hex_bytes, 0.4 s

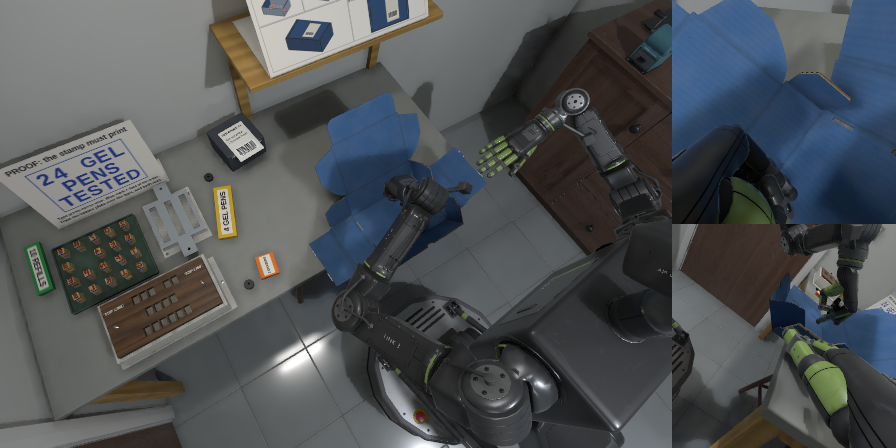R 534 872 577, -17 98 -11, -83 -20 -52, 29, tips 56 104 74, 26 141 100, 4 155 100, -18 145 97, -40 123 85. L 231 877 450, 3 99 -10, 22 -10 -97, 0, tips 21 -44 80, 17 -49 125, 6 -44 74, -10 -40 67, -22 -39 60. Base. Camera 1668, 5 91 40, 100 -6 0

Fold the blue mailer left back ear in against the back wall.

79AAE85399A77E0884B3780080080080080080080080080080080080080080080059D9994A18387DA89FFFF80080080080E83A7F7800800800800800800800800800800800800
